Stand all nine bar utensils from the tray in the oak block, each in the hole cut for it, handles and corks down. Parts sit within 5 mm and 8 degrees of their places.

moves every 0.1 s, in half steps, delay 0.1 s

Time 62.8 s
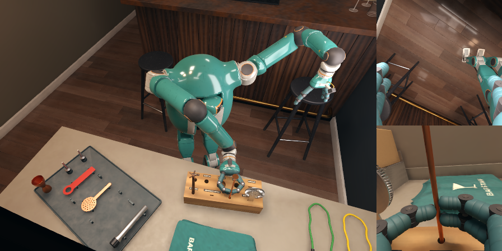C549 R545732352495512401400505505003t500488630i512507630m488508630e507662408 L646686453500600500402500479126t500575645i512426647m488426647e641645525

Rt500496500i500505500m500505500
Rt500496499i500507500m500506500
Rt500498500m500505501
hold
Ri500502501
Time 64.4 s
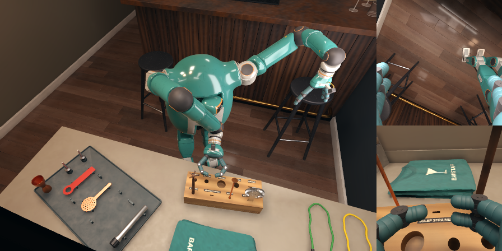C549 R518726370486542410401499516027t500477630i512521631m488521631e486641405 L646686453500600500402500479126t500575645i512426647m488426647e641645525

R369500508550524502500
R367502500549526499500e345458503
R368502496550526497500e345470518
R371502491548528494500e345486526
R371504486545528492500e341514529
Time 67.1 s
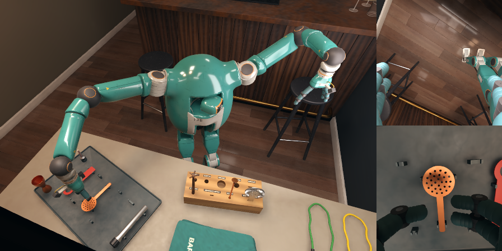C549 R384738353499600499420500560027t500477630i512522631m488521631e396659425 L646686453500600500402500479126t500575645i512426647m488426647e641645525

R511530516e495496509
R517546526501498498500
R520554528
R516558528500498500500
R515560523500498500500
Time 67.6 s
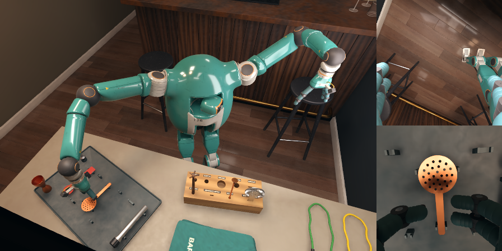C549 R387747358499600499419500559027t500477630i512522631m488521631e394660427 L646686453500600500402500479126t500575645i512426647m488426647e641645525

R511554516
R507544509
R503532502
R502522501
R500510500
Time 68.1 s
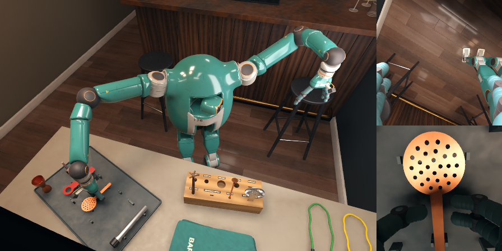C549 R390760361499600499419500558027t500477630i512522631m488521631e394664426 L646686453500600500402500479126t500575645i512426647m488426647e641645525

hold
hold
Rt500506500i500496500m500496500
Rt500507500i500495500m500495500
Ri500495500m500495500
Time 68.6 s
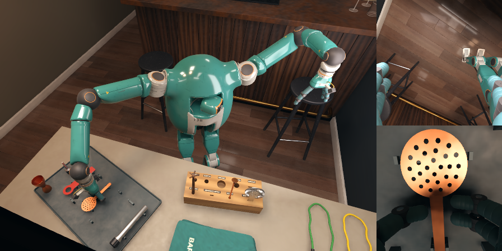C549 R389761361499600499419500558020t500481630i512519631m488519631e394664426 L646686453500600500402500479126t500575645i512426647m488426647e641645525

Ri500495500m500495500
R500500500t500497500i500495500m500495500
Ri500495500m500495500
Ri500495500m500495500
Ri500495500m500495500
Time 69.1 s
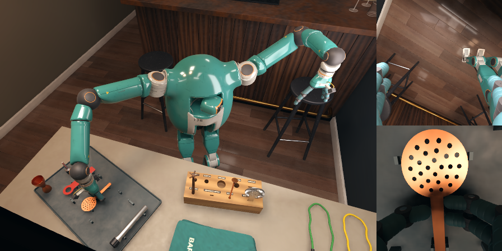C549 R389761361499600499419500558014t500481630i512512631m488512631e394664426 L646686453500600500402500479126t500575645i512426647m488426647e641645525

Ri500495500m500495500
Rt500502500i500499500m500499500
Rt500506498i500498498m500498498
Rt500509496i500496497m500496497
Rt500510495i500494496m500494496
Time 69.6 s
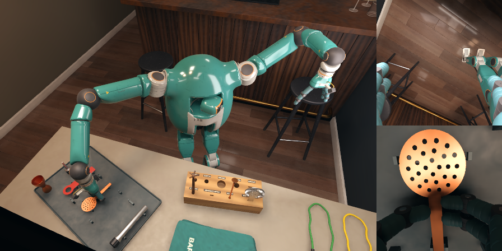C549 R389761362499600499419500558011t500482630i512510631m488510631e394664426 L646686453500600500402500479126t500575645i512426647m488426647e641645525

Rt500508496
Rt500507497i500493496m500493496
Rt500504499i500495499m500495499
Rt500502500i500497500m500497500
Ri500497499
R500500500
R500496500
R500488500
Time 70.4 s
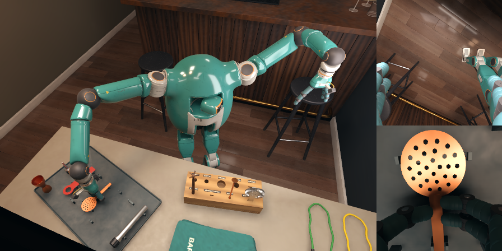C549 R389760361499600499419500558008t500484629i512509630m488509630e394663426 L646686453500600500402500479126t500575645i512426647m488426647e641645525

R501480498
R506468501
R512458507
R532456517500500504500
R557458529499502509500
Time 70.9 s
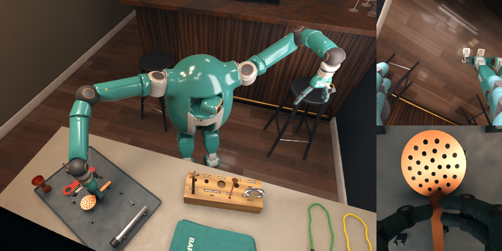C549 R391753362499600499419500558008t500484630i512509630m488509630e392660431 L646686453500600500402500479126t500575645i512426647m488426647e641645525

R583458540498504515500e491472527
R602460544497504521500e499472513
R615462545496504530500e512474491
R621466546494504534500e530474465
R626466542492504537500
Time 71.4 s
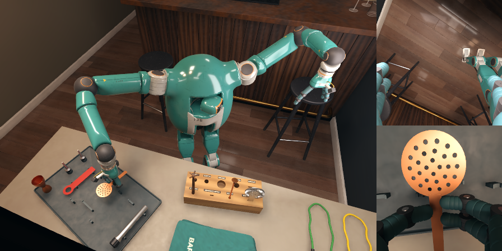C549 R413743372482598496421488560008t500484630i512509630m488509630e392654434 L646686453500600500402500479126t500575645i512426647m488426647e641645525

R625468540489502538500
R626472538487496537500
R628474534486490536500e633464402
R629474530482486534500e656466409
R629474525479480532500e667474427
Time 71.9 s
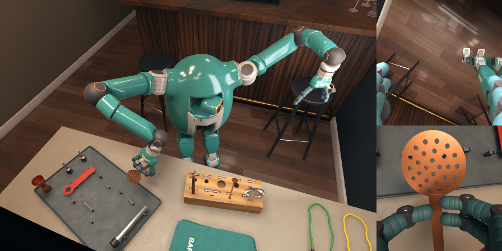C549 R447734382451586484427469561008t500484630i512509630m488509630e416645412 L646686453500600500402500479126t500575645i512426647m488426647e641645525

R629476521473472526500e671484448
R628476516469466521500e667488469
R622478510466462515500e656494488
R618476500460460509500e645492507
R611476494457460505500e641480528
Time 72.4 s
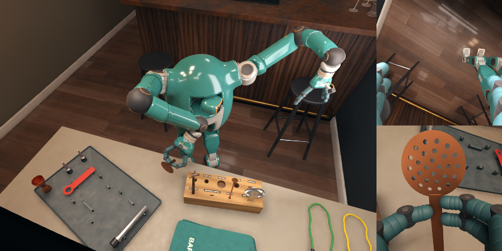C549 R484726385444562445418468547008t500484630i512509630m488509630e468640401 L646686453500600500402500479126t500575645i512426647m488426647e641644525

R604478485456462500500e626486538
R601480474455464497500e613490544
R595478461455466494500e601496549
R587480444454470491500e581510536
R579480430455472490500
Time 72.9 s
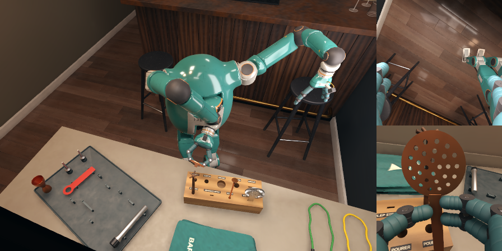C549 R513719377469530410405485528008t500484630i512509630m488509630e497639412 L646686453500600500402500479126t500575645i512426647m488426647e641644525

R559486421459478490500
R538494420466482491500
R519506430474488494500
R507518446482492494500
R500524469492496498500
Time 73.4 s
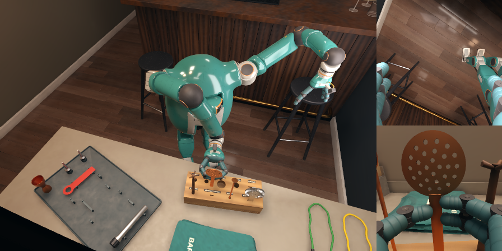C549 R525717359486503401401499514008t500484630i512509630m488509630e503647411 L646686453500600500402500479126t500575645i512426647m488426647e641644525

R498526487
R498516496
R498510499500500500500
hold
hold
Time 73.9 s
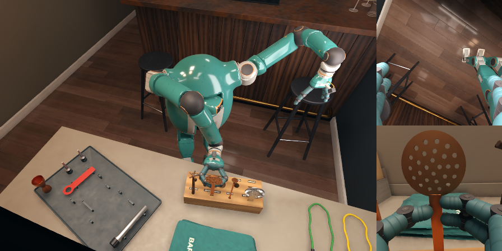C549 R525722355487499401401500513008t500484630i512509630m488509630e504653409 L646686453500600500402500479126t500575645i512426647m488426647e641644525

Rt500503498i500498500
hold
R499500502500498500500
R501506503502494501500
R501512503501490503500
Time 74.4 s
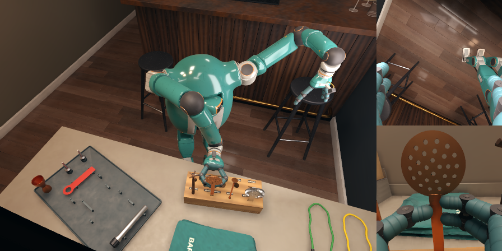C549 R525722355488499401401500512008t500484630i512509631m488509631e504653409 L646686453500600500402500479126t500575645i512426647m488426647e641644525

R500514504501492503500
R501512503
R500510500
R500508500
R500508500
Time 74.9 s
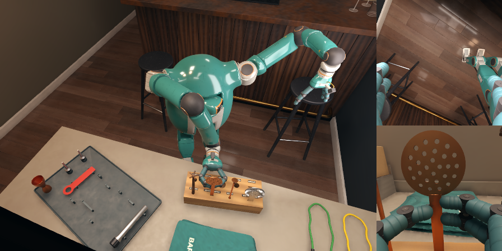C549 R525725356493500400400499507008t500484630i512509631m488509631e504655409 L646686453500600500402500479126t500575645i512426647m488426647e641644525

R500506500
hold
hold
R500516500
R500532500
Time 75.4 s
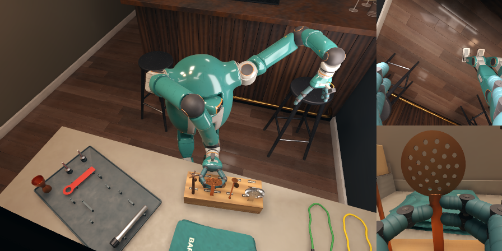C549 R525726356493500400400499507008t500484630i512509631m488509631e504656409 L646686453500600500402500479126t500575645i512426647m488426647e641644525

R500544500
R500546500
R498540499
R498528499
R500514500
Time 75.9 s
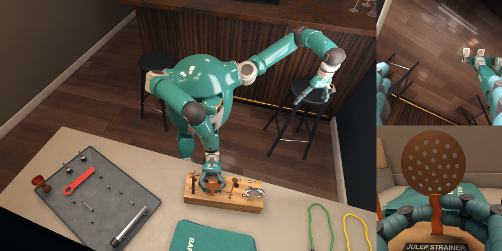C549 R525737356493499400400499507008t500484630i512509631m488509631e506667407 L646686453500600500402500479126t500575645i512426647m488426647e641644525

R499506502
hold
hold
R500500500i500499499
Rt500501500i500499500m500499500
Rt500499500i500501500m500501500
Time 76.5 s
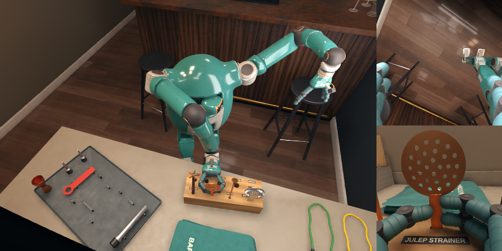C549 R525738356493500400400499507008t500484630i512509631m488508631e506667407 L646686453500600500402500479126t500575645i512426647m488426647e641644525

Rt500498500i500502500m500503500
Rt500496500i500504500m500504500
Rt500495500i500505500m500505500
Rt500495500i500512500m500509500
Rt500498500i500512500
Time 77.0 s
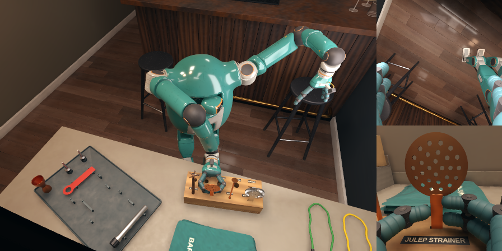C549 R525738356493500400400499507015t500480630i512512631m488512631e506667407 L646686453500600500402500479126t500575645i512426647m488426647e641644525

Ri500510499
Rt500501500i500504500
Ri500499500
Ri500497500
Ri500497500
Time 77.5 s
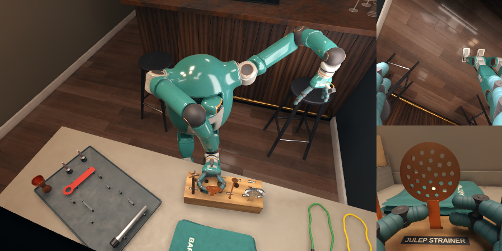C549 R525738356493500400400499507025t500479630i512522631m488519631e506667407 L646686453500600500402500479126t500575645i512426647m488426647e641644525

hold
hold
R500500519t500492500i500508500m500509500
R498498538t500489501i500511500m500512500
R484490546506502501500e505478508
R461482542514506504500
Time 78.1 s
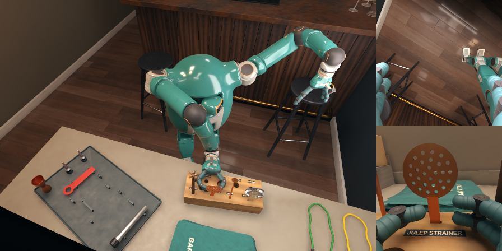C549 R525738361493501400400499507039t500471630i512528631m488528631e507665408 L646686453500600500402500479126t500575645i512426647m488426647e641644525

R431474534523510504500t500498500
R406472525531516507500t500499499
R389472515537520508500t500500499
R379478507543524509500
R377482504547528507500e384412496
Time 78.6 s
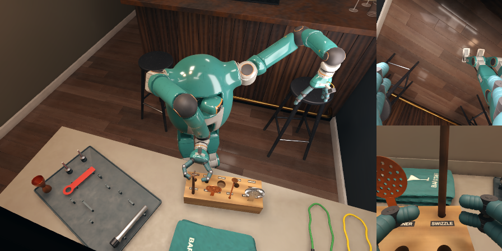C549 R502732368480526406402490518046t500468630i512531631m488531631e488645404 L646686453500600500402500479126t500575645i512426647m488426647e641644525

R377488499546532504500e379422505
R379492496546536502500e361444506
R379496493543536498500e327480502
R378500490541536494500e299514506
R374504488538536490500e295542520
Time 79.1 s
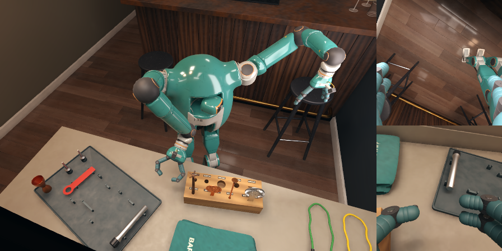C549 R472730368457557431410477537046t500468630i512531631m488531631e457633405 L646686453500600500402500479126t500575645i512426647m488426647e641644525

R373504487534534485500e306558541
R370508488532530482500e330562559
R370508488528526477500e355556576
R370506488523522474500
R370510492522518471500
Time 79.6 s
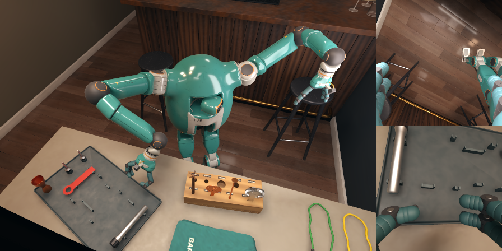C549 R437732366452581467420475555046t500468630i512531631m488531631e409647417 L646686453500600500402500479126t500575645i512426647m488426647e641644525

R371512493518514469500
R370512495517510468500
R369512497515506467500
R370512500514502469500
R371512502512500472500
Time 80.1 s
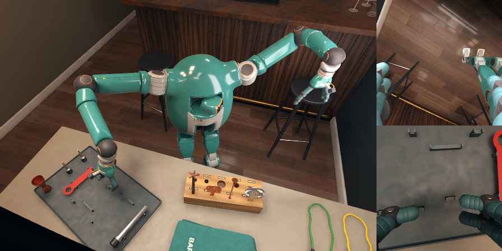C549 R399736366479597489422490562046t500468630i512531631m488531631e389655440 L646686453500600500402500479126t500575645i512426647m488426647e641644525

R376512505510498476500
R383510509510498480500
R395506512506498485500
R410502514502498492500
R425500516501498498500
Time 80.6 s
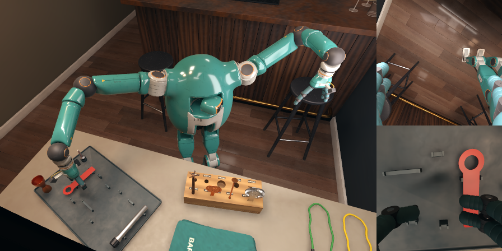C549 R370739368497600497421499561046t500468630i512531631m488531631e388658440 L646686453500600500402500479126t500575645i512426647m488426647e641644525

R441498516
R459498515
R472498511500500500500
R484498507
R493498503
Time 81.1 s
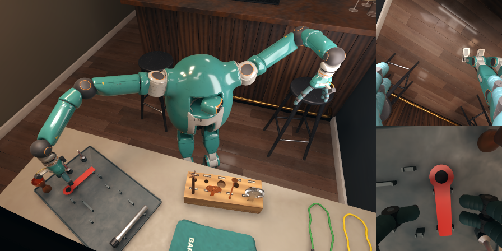C549 R355738373498600498420500560046t500468630i512531631m488531631e387660439 L646686453500600500402500479126t500575645i512426647m488426647e641644525

R497500501
hold
hold
hold
R507514509
R513530517501498498500
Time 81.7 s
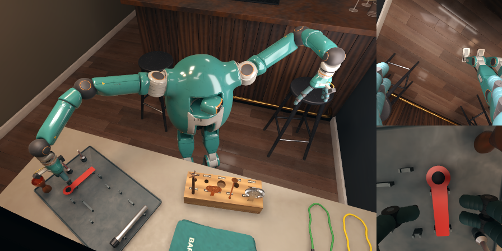C549 R355738373498600498420500560046t500468630i512531631m488531631e387660440 L646686453500600500402500479126t500575645i512426647m488426647e641644525

R517544526
R520554528503498499500
R519558527503498499500
R515558523501498498500
R510552515501498498500
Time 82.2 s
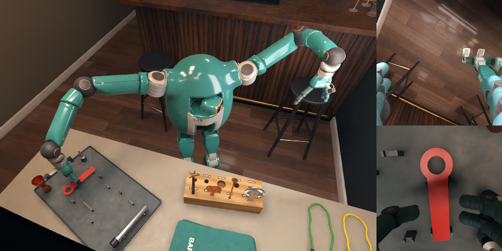C549 R359750379499600499419499559046t500468630i512531631m488531631e386661442 L646686453500600500402500479126t500575645i512426647m488426647e641644525

R507546509
R502534504
R502522501
R500510500
R500502500
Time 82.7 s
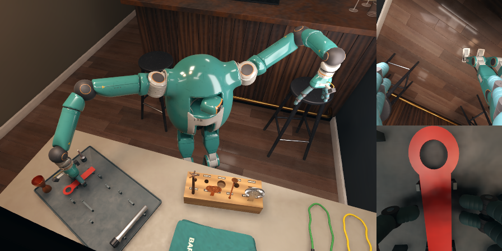C549 R361761381500600500418500558046t500468630i512531631m488531631e386664440 L646686453500600500402500479126t500575645i512426647m488426647e641644525

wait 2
Rt500503500i500495500m500496500
hold
Rt500505500i500495500m500495500
Rt500506500i500495500m500495500
Ri500495500m500495500
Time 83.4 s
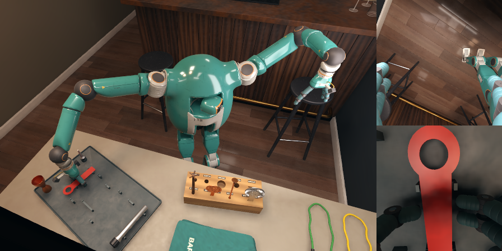C549 R361761381500600500418500558038t500472630i512526631m488527631e386664440 L646686453500600500402500479126t500575645i512426647m488426647e641644525

Ri500495500m500495500
Rt500502500i500495500m500495500
Rt500498500i500499500m500499500
Rt500502498i500497498m500497498
Rt500506496i500495497m500495497
Rt500510495i500493496m500493496
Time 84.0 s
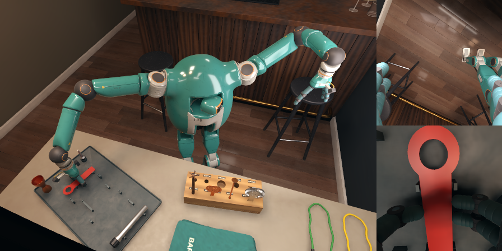C549 R361761381500600500418500558031t500474630i512522630m488522631e386664440 L646686453500600500402500479126t500575645i512426647m488426647e641644525

Ri500494497m500494497
Rt500509497i500492498m500492498
hold
Rm500492498
Ri500492497
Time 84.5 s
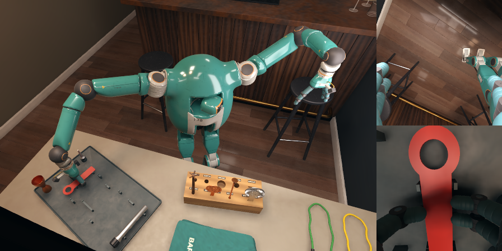C549 R361761381500600500419500558027t500476628i512521630m488521630e386663440 L646686453500600500402500479126t500575645i512426647m488426647e641644525

hold
R500502500
R500498500
R500492500
R500486500t500505498i500496498m500496498
R501474498t500502499i500498500m500499500
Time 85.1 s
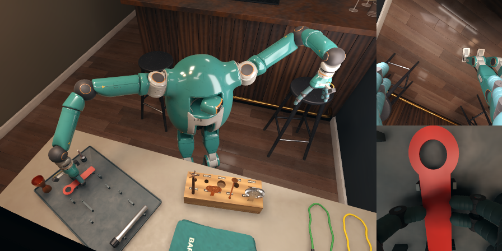C549 R361759381500600500419500558026t500476629i512519630m488520630e386663441 L646686453500600500402500479126t500575645i512426647m488426647e641644525

R503464499
R507452497
R510438492501498498500i500499499
R510426492
R504418498
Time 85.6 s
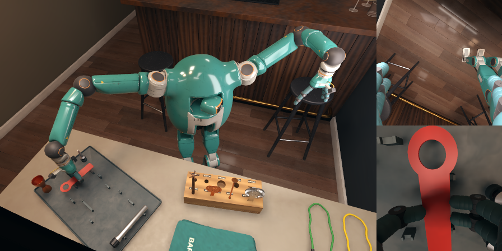C549 R362747380500600500418500557027t500475630i512520630m488520631e385660446 L646686453500600500402500479126t500575645i512426647m488426647e641644525

R498420503
R494430506
R491444507
R492456505499500502500
R493472503
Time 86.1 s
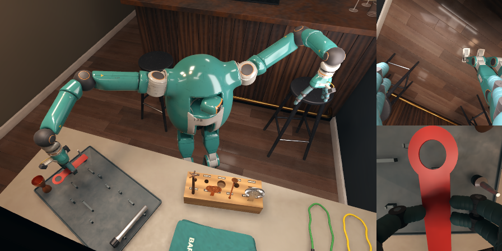C549 R361728381500600500418500558028t500475629i512520630m488520631e383658452 L646686453500600500402500479126t500575645i512426647m488426647e641644525

hold
hold
hold
hold
B499500500
B493504500
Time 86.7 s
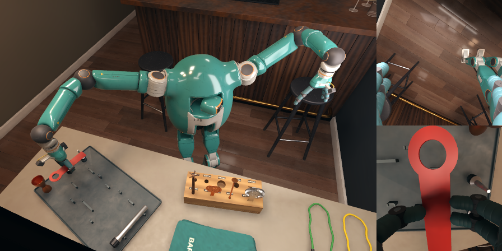C549 R361726381500600500418500558028t500475629i512520630m488520631e383658452 L646686453500600500402500479126t500575645i512426647m488426647e641644525

B481512500
B467520500
B457526500
B452530500
B452529500
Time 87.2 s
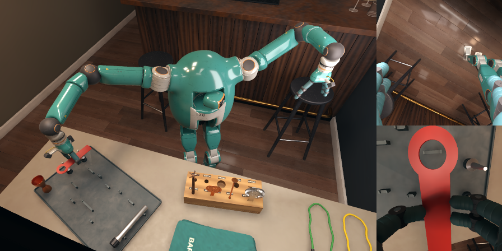C549 R365726395500600500418500558028t500475629i512520630m488520631e388658466 L650686466500600500402500479126t500575645i512426647m488426647e646644538

B457526500
B467520500
B480512500
hold
hold
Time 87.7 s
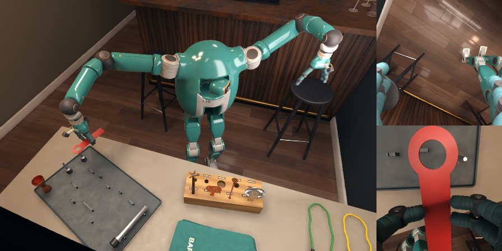C549 R374725419500600499418500558028t500475629i512520630m488520631e396658489 L659686490500600499402500479126t500575645i512426647m488426647e654644561

hold
hold
hold
hold
hold
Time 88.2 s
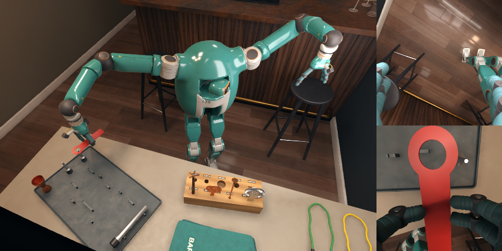C549 R373726417500600499418500558028t500475629i512520630m488520631e396658488 L658686489500600500402500479126t500575645i512426647m488426647e654644560

hold
hold
hold
R519496495
R539492488
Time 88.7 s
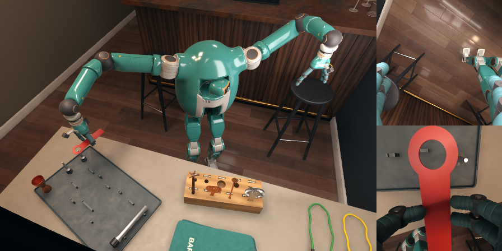C549 R374726417500600500418500558028t500475629i512520630m488520631e396658488 L658686489500600500402500479126t500575645i512426647m488426647e654644561

R561488483
R575488479
R594486475
R608486471
R618486470
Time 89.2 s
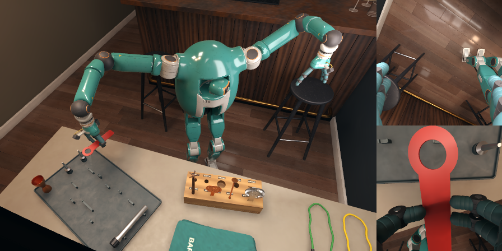C549 R391723412500600499418500558028t500475629i512520630m488520631e397657487 L658686488500600500402500479126t500575645i512426647m488426647e654644560

R622486470
R624486471493504503500
R624486471485510505500
R623488473477516507500
R625490474471520510500e522484462 Le500500500
